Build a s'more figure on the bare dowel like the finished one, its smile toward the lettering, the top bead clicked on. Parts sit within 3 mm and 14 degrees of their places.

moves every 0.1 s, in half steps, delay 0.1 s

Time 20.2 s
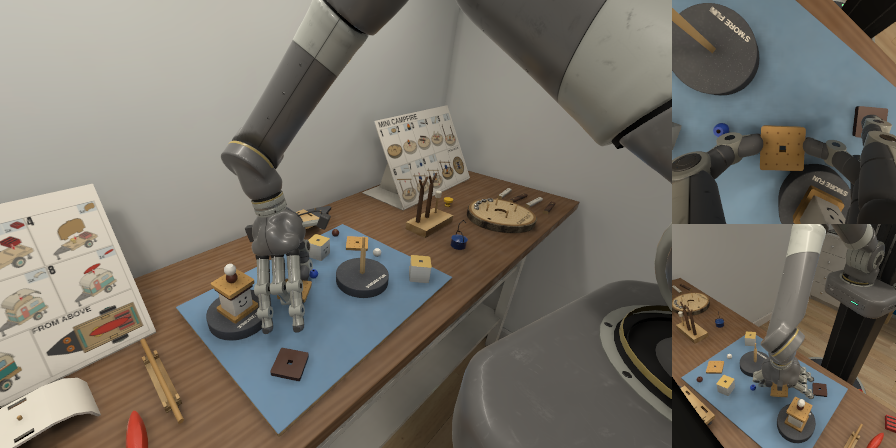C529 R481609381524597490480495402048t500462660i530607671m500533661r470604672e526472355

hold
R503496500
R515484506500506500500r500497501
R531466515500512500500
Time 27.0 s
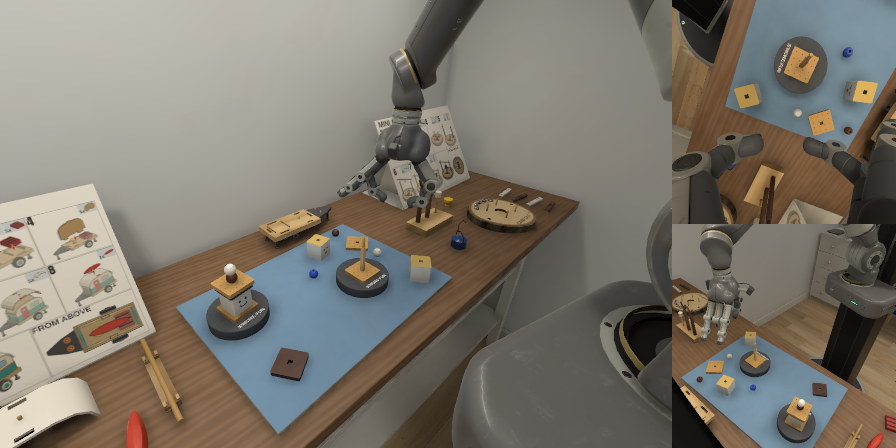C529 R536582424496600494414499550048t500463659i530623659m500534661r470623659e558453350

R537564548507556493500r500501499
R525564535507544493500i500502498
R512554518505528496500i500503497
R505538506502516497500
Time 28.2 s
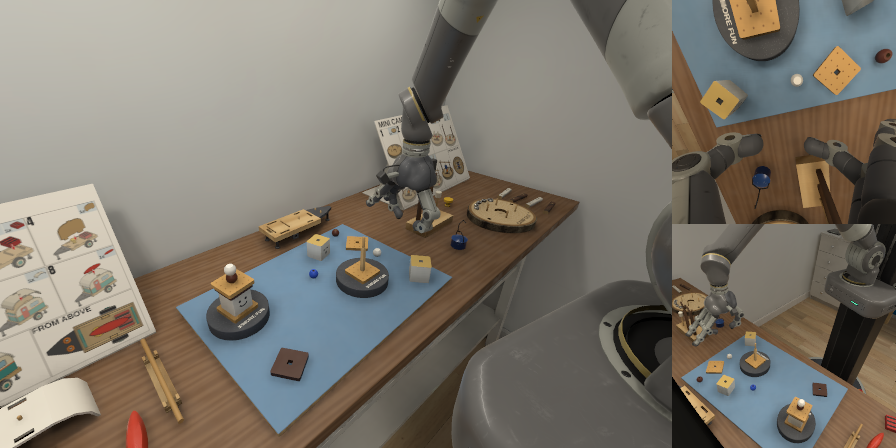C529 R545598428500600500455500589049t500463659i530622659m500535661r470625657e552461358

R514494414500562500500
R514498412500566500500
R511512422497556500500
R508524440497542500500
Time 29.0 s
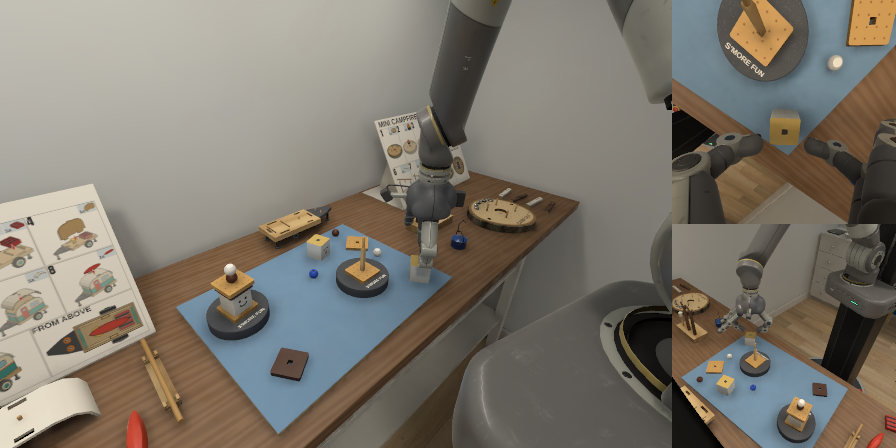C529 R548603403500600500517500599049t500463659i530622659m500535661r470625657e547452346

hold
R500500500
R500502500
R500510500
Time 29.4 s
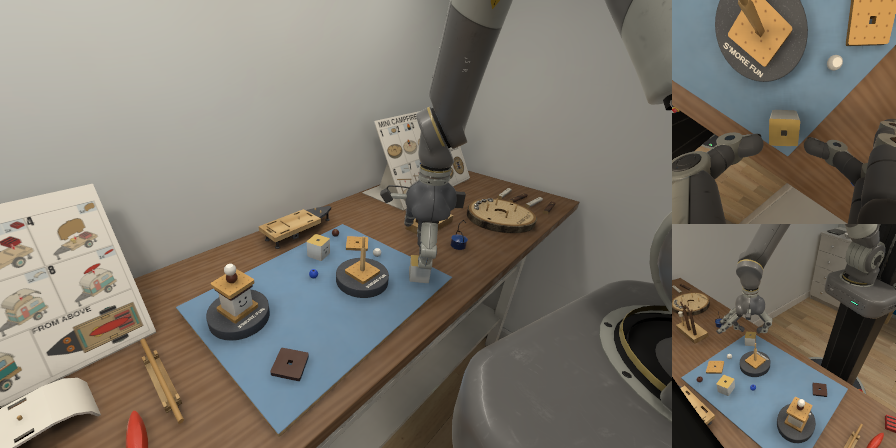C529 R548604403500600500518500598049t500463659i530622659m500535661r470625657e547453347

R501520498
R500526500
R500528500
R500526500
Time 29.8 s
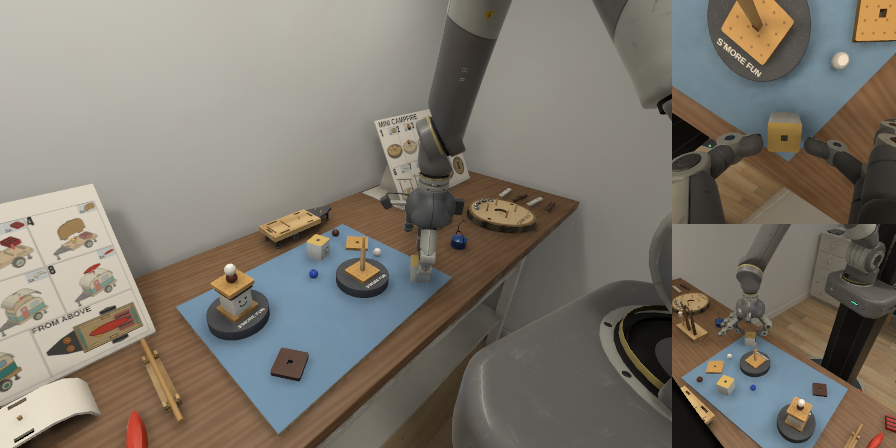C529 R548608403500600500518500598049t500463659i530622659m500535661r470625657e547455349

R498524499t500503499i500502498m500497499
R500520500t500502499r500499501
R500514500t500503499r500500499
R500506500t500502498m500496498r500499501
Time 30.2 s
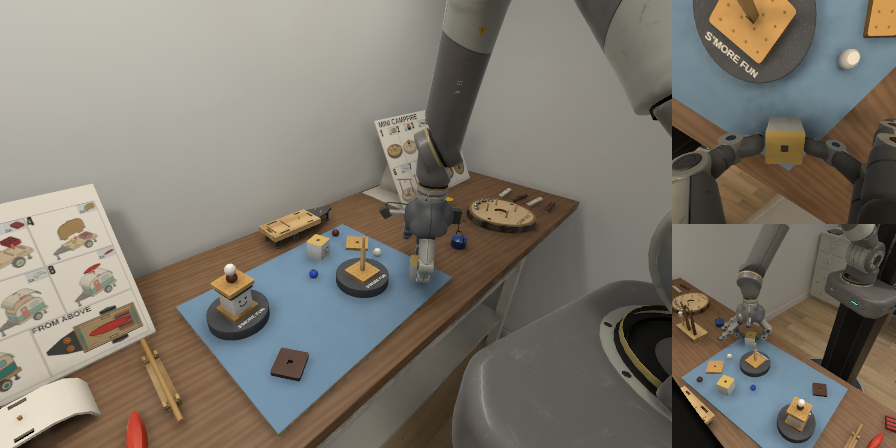C529 R548613403500600500517500598045t500464659i530621660m500533661r470624657e547458353

Rt500501499m500499499r500501499
Rm500496499r500500501
Rt500502500i500499500m500493498r500495505
Rt500505499i500495504m500489496r500493506
R500498500t500506499i500493506r500491507
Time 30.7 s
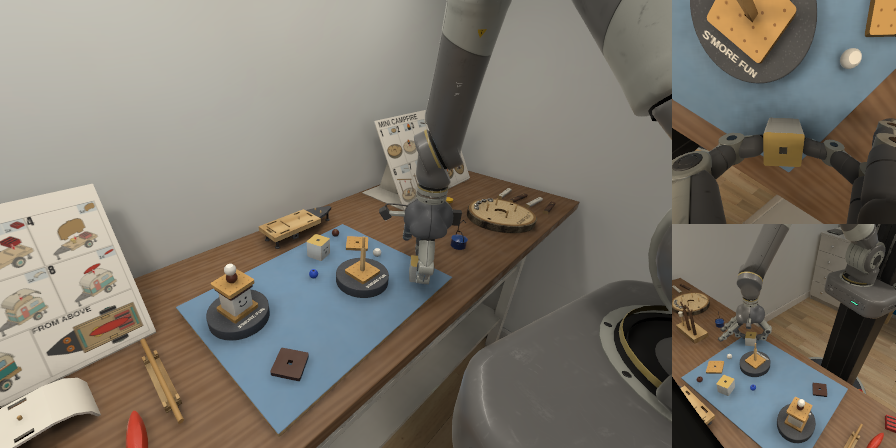C529 R548614403500600500517500598041t500465658i530620661m500530659r470624658e547459353

R500494500t500509497i500494504m500488496r500492506
R500488500i500496503m500489497r500492506
R500480500i500496502r500492505
R500476500i500494504m500488496r500492505
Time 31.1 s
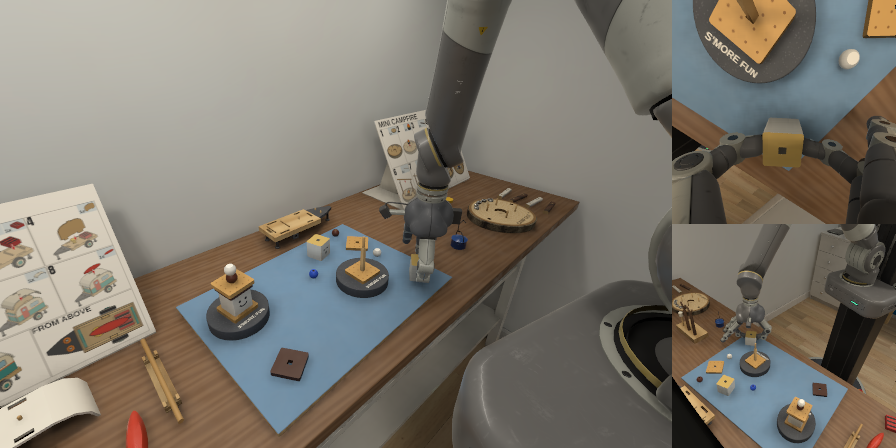C529 R548612403500600500517500598039t500466658i530611668m500528659r470614666e547458353

R500472500i500496503r500492505
R500470500i500494503r500492505
R500480500i500497502r500492505
Ri500499500r500494503
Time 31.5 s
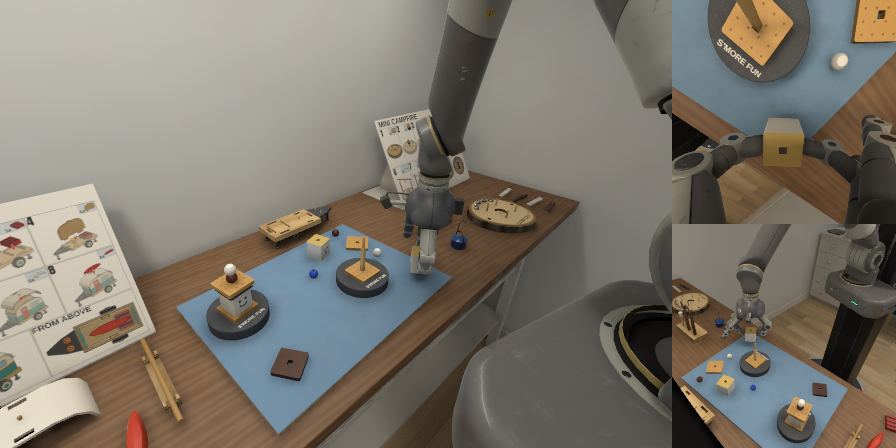C529 R548606403500600500518500598039t500467657i530606671m500529660r470604672e547454349

R500500500i500497501
Ri500498501
R498496499500502500500i500496502r500498501
R488484499500518500500i500496502r500497501
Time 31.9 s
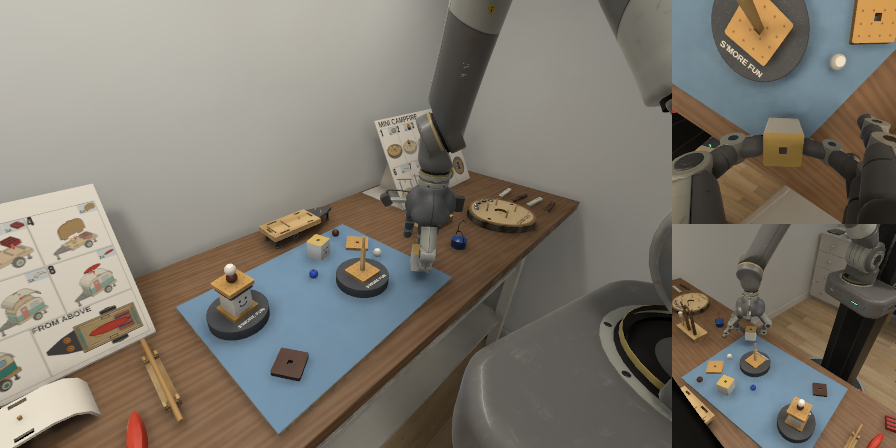C529 R548606403500600500517500598039t500467657i530602673m500529660r470598675e547454348

R475472497500538500500
R466462496500554500500
R465460495498562499500i500497501r500499500
R466462496498566499500
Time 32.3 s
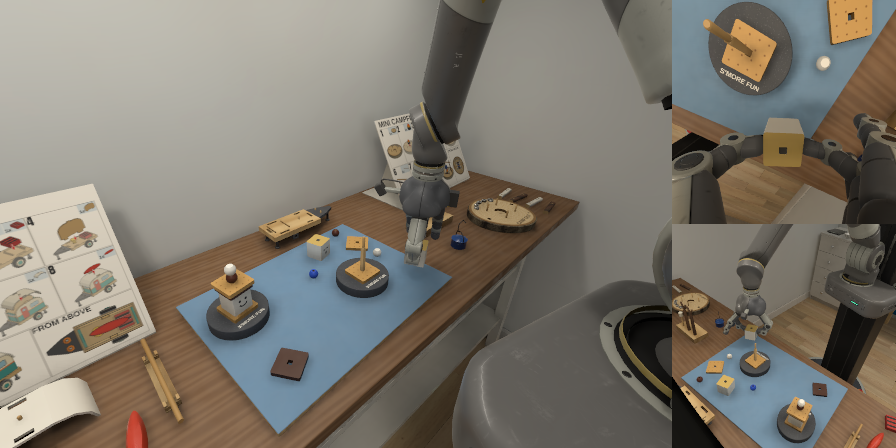C529 R543600402500600500542500591039t500467657i530598675m500529660r470595676e542452343

R468466497500568500500
R468468497500568500500i500498501
R468468497500568500500
R470468498500568500500
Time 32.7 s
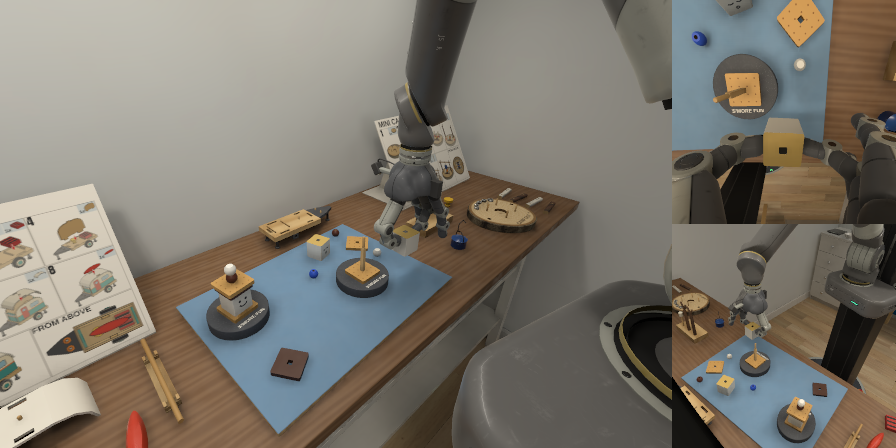C529 R536592401500600500582500558039t500467657i530596676m500529660r470594676e534450335

R471470496500568500500
R471470496500566500500
R468470497500566500500
R466470496500568500500
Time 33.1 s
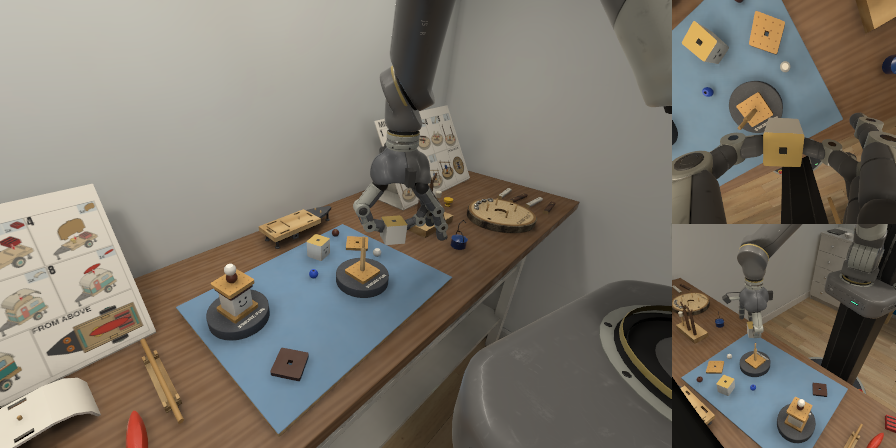C529 R530585400500600500600500509039t500467657i530595677m500529660r470594676e528449328

R466472496500568500500e460508467
R462472495498566499500e460510467
R457474494498566499500e462512471
R461492497500560500500e462518478
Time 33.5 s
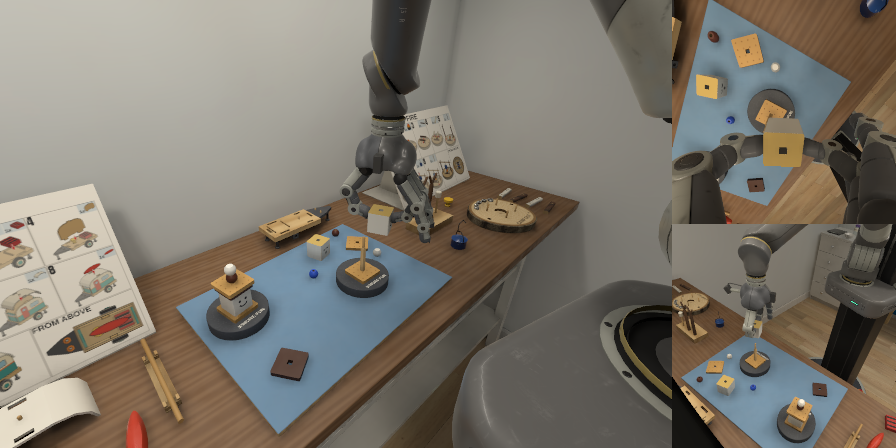C529 R522579399500600500591500458039t500467657i530595677m500529660r470594676e520450321

R468512497500550500500
R481526499500530500500
R494530501500512500500
R503520500
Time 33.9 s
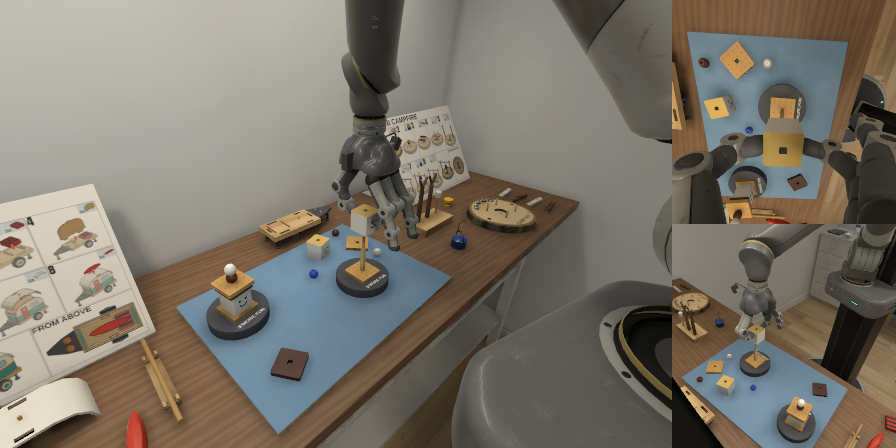C529 R514580399500600500569500428039t500467657i530594677m500529660r470594676e512455318

hold
hold
hold
R500502503
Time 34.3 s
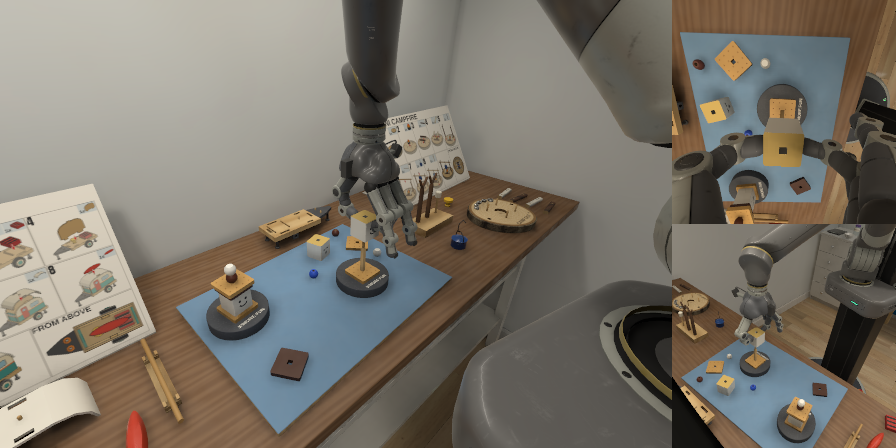C529 R515583399500600500568500427039t500467657i530594677m500529660r470594676e511456319

R499506504
R500510503500498500500
R500512500
R500518500
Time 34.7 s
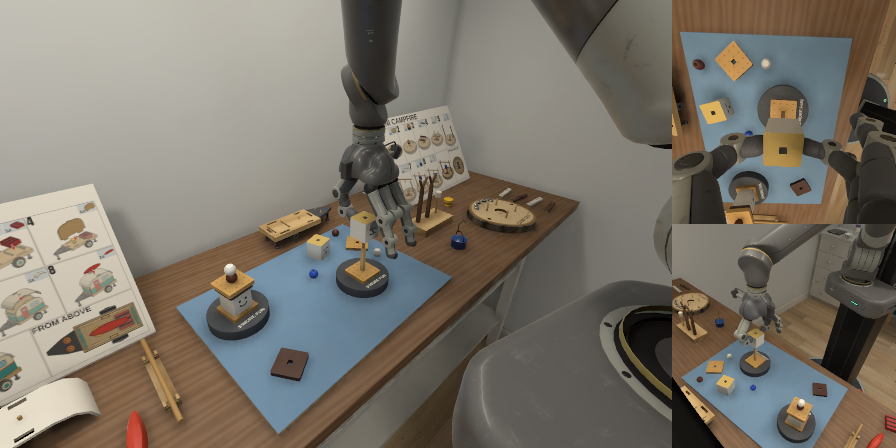C529 R515584399500600500569500427039t500467657i530594677m500529660r470594676e511457320

R500522500
R502526501
R500530500
R500536500
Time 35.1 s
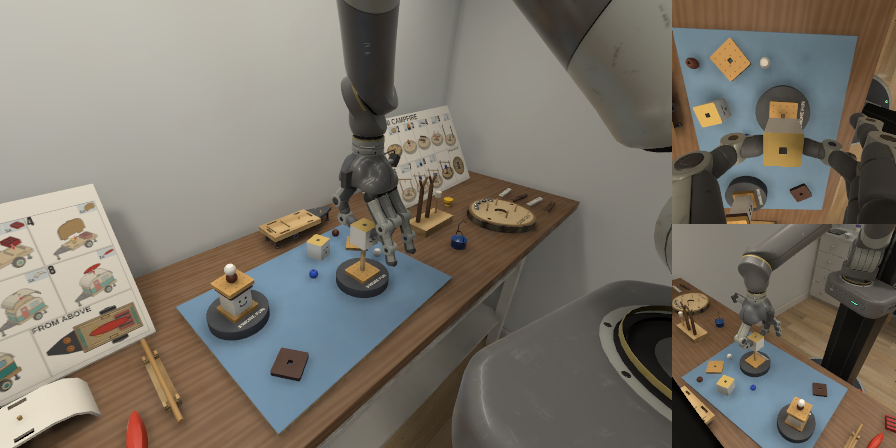C529 R515589399500600500569499428039t500467657i530594677m500529660r470594676e509459322

R500538500
R500538500502500501500
R501536498
R500532500
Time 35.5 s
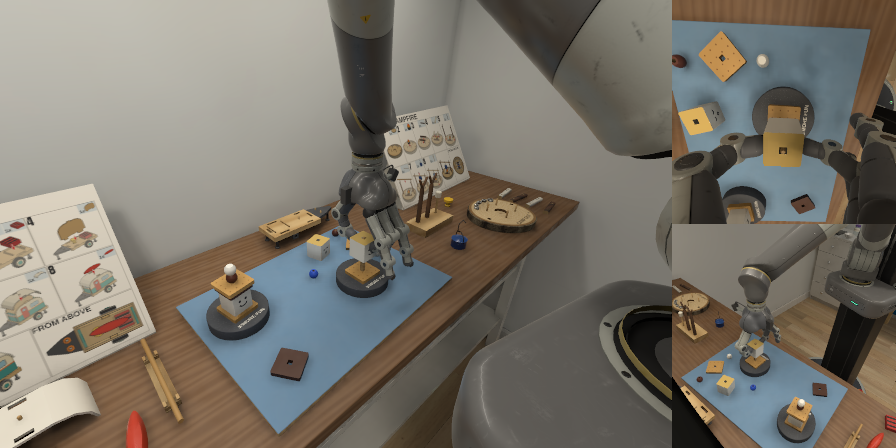C529 R515597399500600500569500428039t500467657i530594677m500529660r470594676e507463325

R500528500
R500524500
R500518500
R500514500
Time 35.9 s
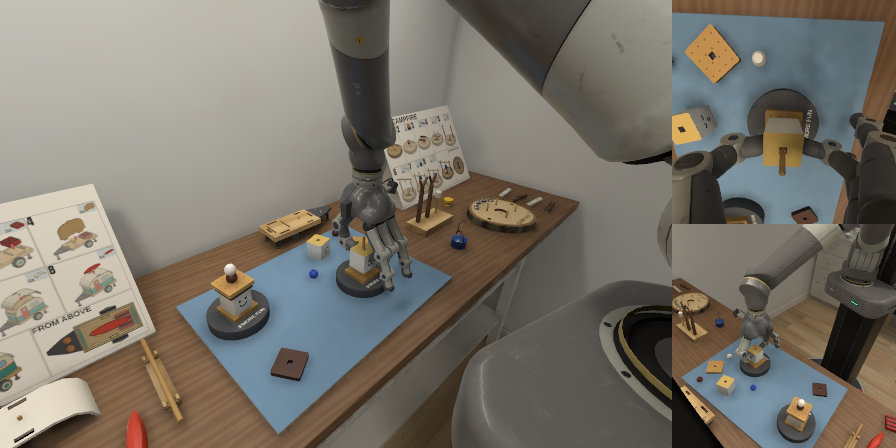C529 R515604399500600500569500428038t500467657i530594677m500529660r470594676e505466328

R502510501t500505499m500491497
Rt500502499m500497499
R500500500t500499500m500501500
Rt500498500m500502500
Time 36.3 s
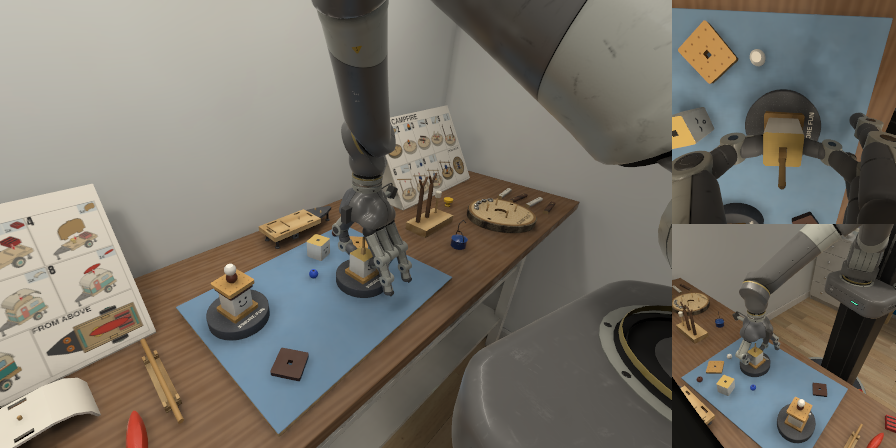C529 R515606399500600500569500428039t500467658i530594677m500529660r470594676e505468329

Rt500497500m500503500
hold
Rt500498500
Rt500499500i500506497m500501500r500506497
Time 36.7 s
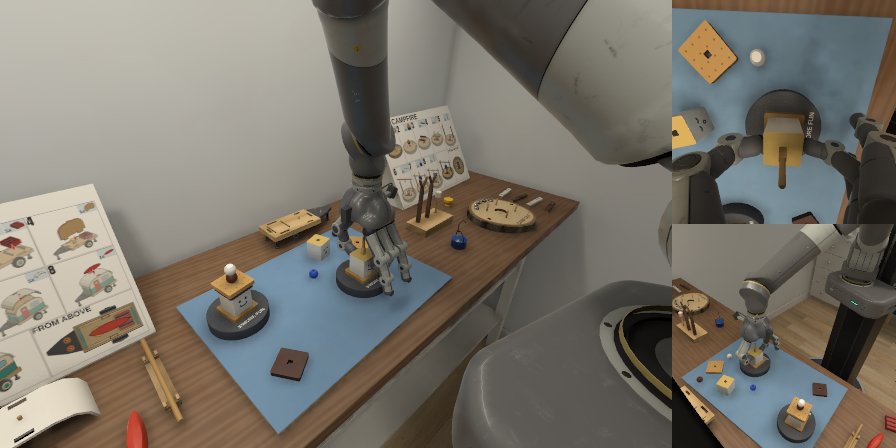C529 R515606399500600500569500428045t500464658i530594677m500532660r470594676e505468329

Rt500501500i500517491m500501500r500517491
Rt500501500i500520488r500520489
Ri500520487r500519488
R500496500t500499501i500514490m500502501r500514490
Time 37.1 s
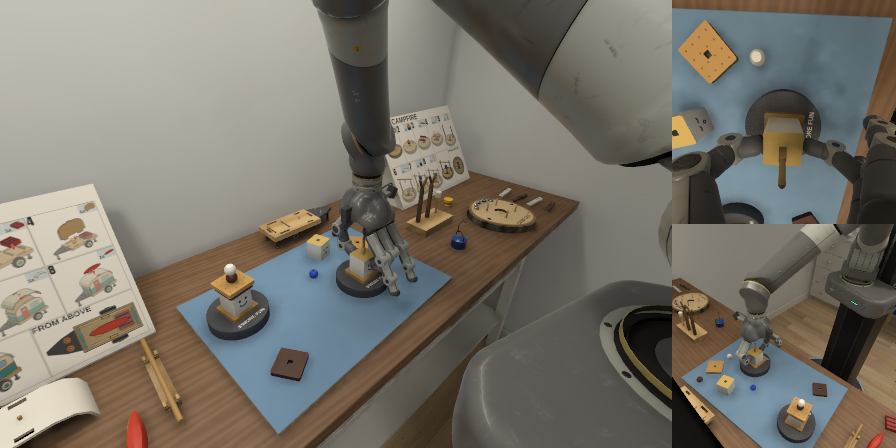C529 R515606399500600500569500428046t500464658i530611668m500533660r470611668e505468329

R500478500i500510492r500510492
R499458494500498500500i500506495
R485452472500492500500t500499501r500504497
R466458447498486499500i500504496
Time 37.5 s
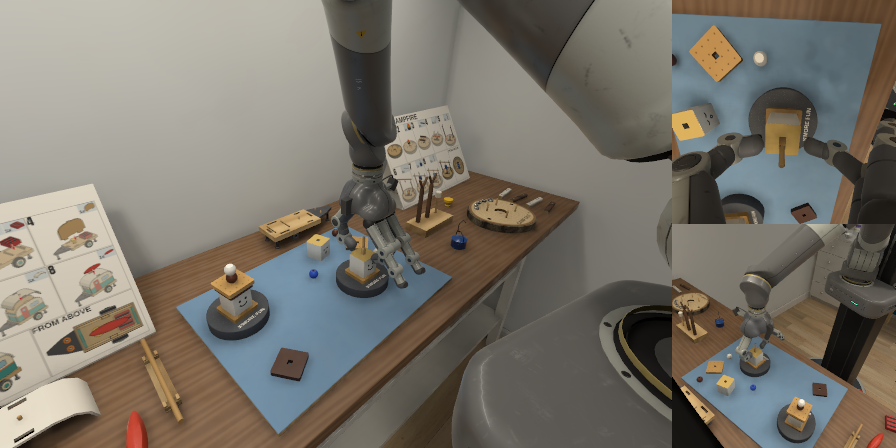C529 R514600398500600501570501428048t500463658i530621660m500535661r470623659e506465327

R452478422498480499500i500502498
R444496409500474500500i500502498
R442506405500472500500i500504497
R440510404498470499500
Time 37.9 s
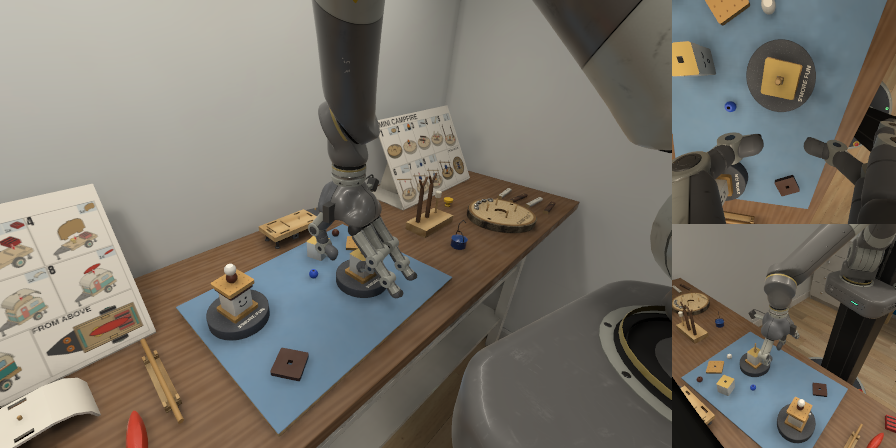C529 R503596381500600500581501441049t500463659i530622660m500535661r470624657e507457313

R442514405498470499500i500502498
R442518405500470500500
R441522407500472500500
R444526409500474500500
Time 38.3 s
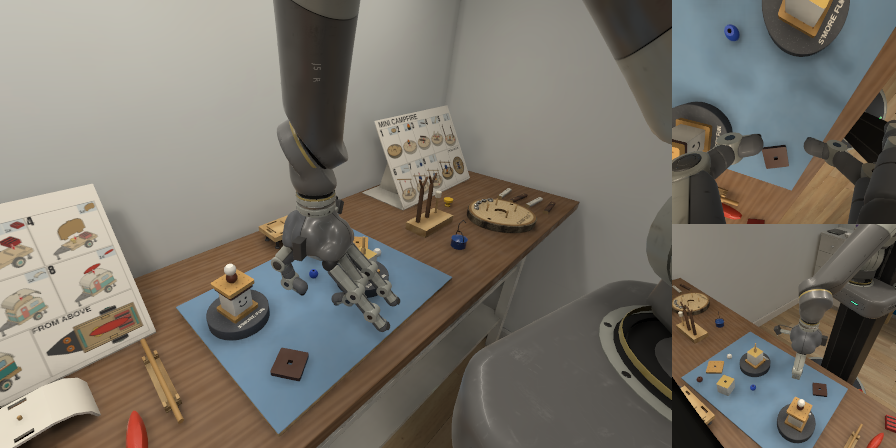C529 R490599360500600501592500461049t500463659i530625657m500535661r470624657e507454301

R451530421499478502500
R461534433499484502500
R477536459498490499500
R492534484
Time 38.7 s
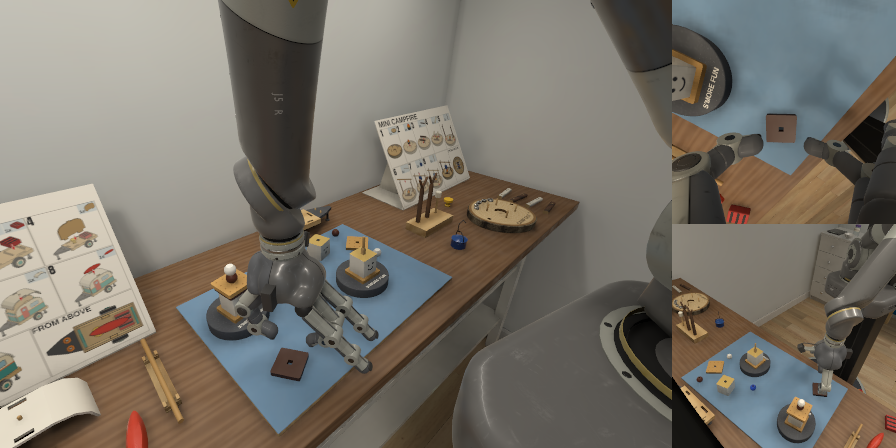C529 R481607343500600500597500476049t500463659i530625657m500535661r470624657e504456292

R498522499
hold
hold
hold
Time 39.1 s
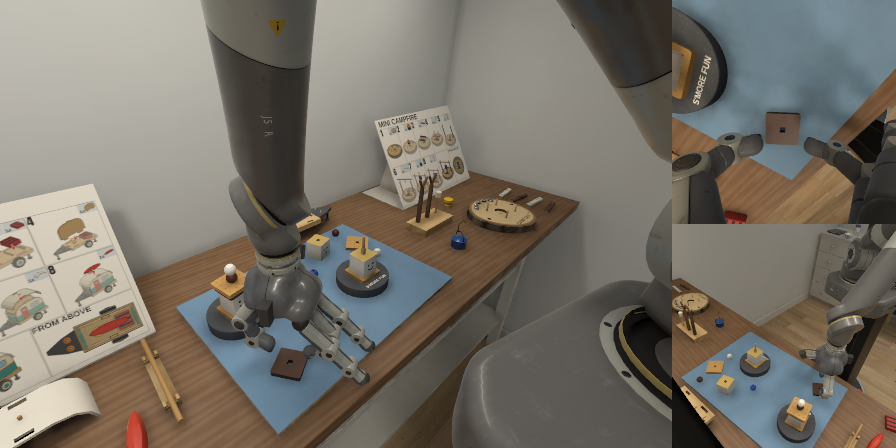C529 R480610343501600500597499476049t500463659i530625657m500535661r470624657e501459293

R500510500
R500522500
R500528500
R499528502
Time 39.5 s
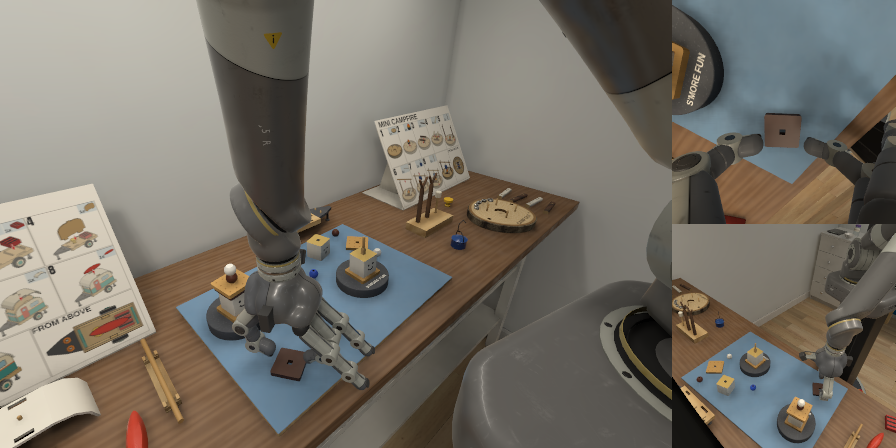C529 R480614342501600500597499476049t500463659i530625657m500535661r470624657e500460294

R500524500t500502499i500498502m500497499r500499501
R500516500t500501499i500500499m500501500r500500499
Rt500502499i500498501m500497499r500499500
R502502501t500501499i500501499m500500499r500501499
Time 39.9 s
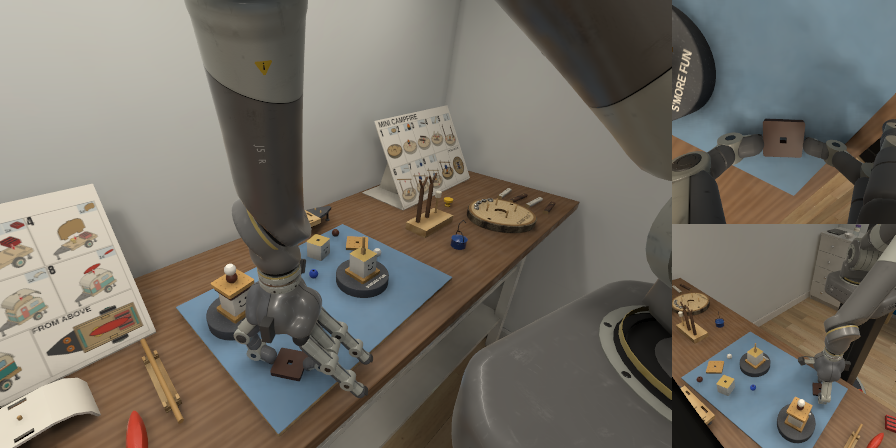C529 R480618343501600500597499476047t500464658i530623658m500534661r470623659e497463296

Rr500505496
Rt500504500m500495500r500505496
hold
Rt500503500
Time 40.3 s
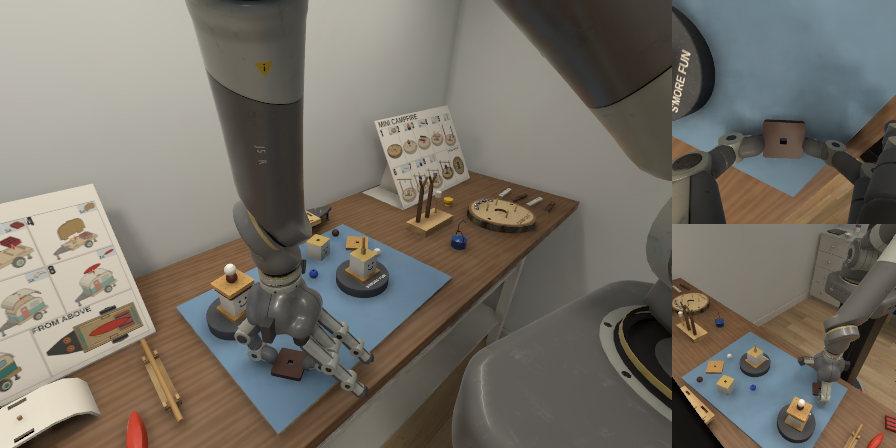C529 R480618343501600500597499476044t500465658i530625657m500532660r470625657e497463297

Rt500499500i500499501m500498499r500499500
Rt500501499i500493506m500495497r500497502
Rr500495505
R498498499t500503498i500493506r500495504
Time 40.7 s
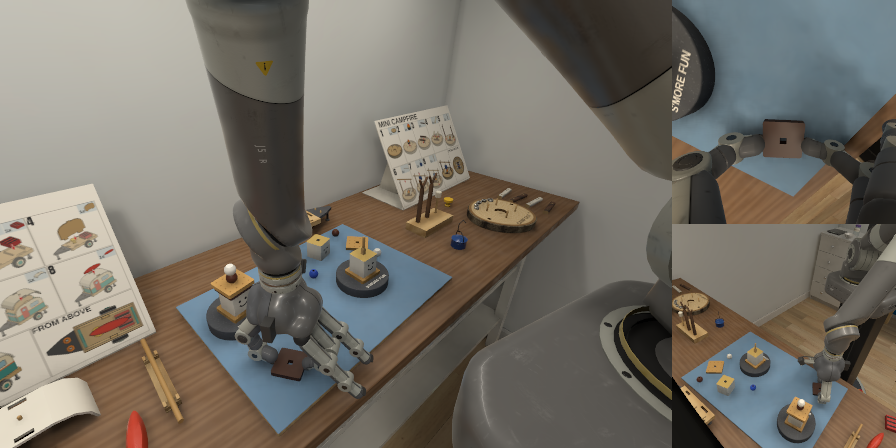C529 R480618343501600500597499476043t500464658i530622660m500531660r470619662e497463297

R500492500i500492506m500496499r500496503
R500484500i500492506m500495499r500494504
R500478500i500492506r500492506
R500474500i500492505r500492505
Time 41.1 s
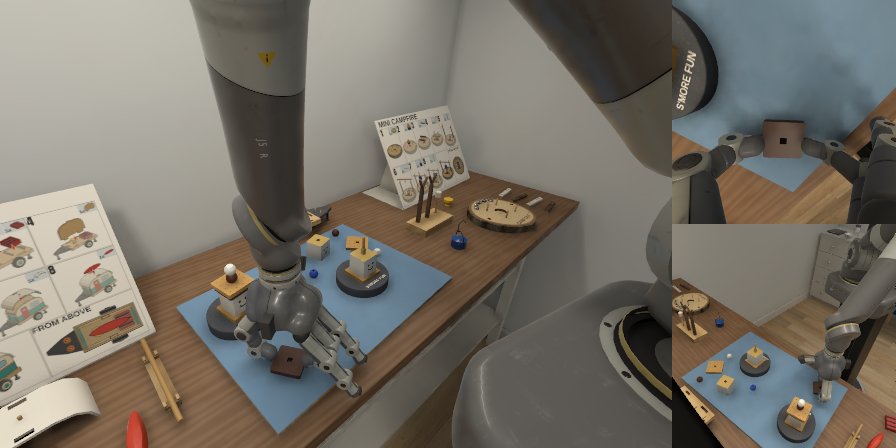C529 R480616343500600500597499476043t500465658i530613667m500531660r470613667e498462296

R500470500i500492505r500492505
R500474500r500497502
Ri500493504r500495502
R500498500
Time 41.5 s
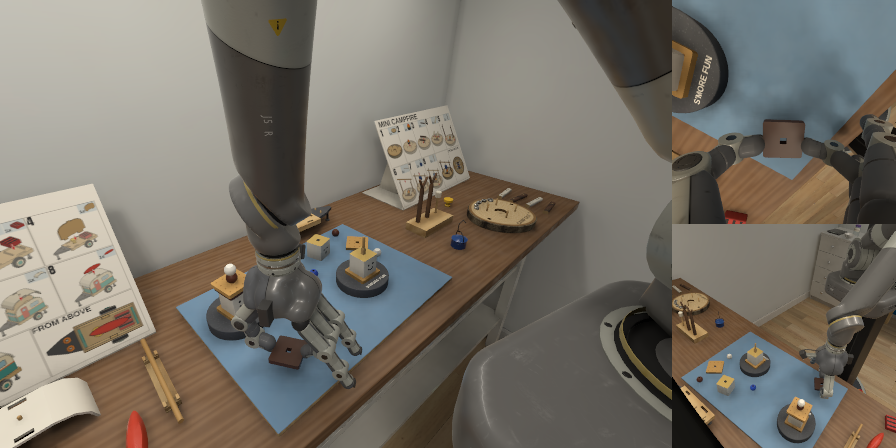C529 R480610343500600500597500476043t500465658i530605672m500531660r470606671e501459293

hold
Ri500497501r500495503
R506494509r500493503
R517486524500504500500i500498501r500494503
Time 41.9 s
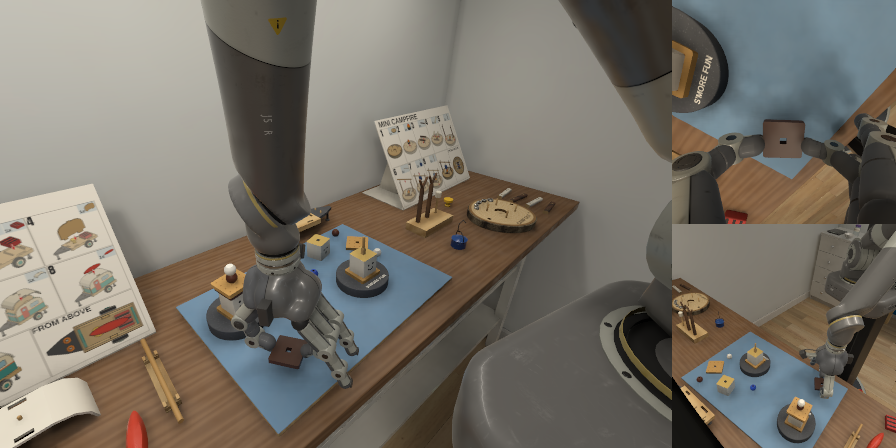C529 R480610343501600500597499476043t500465658i530599675m500531660r470600674e501458293

R528474544499510502500i500496501r500497501
R538464561499516502500
R545456571500520500500
R551454577501524498500
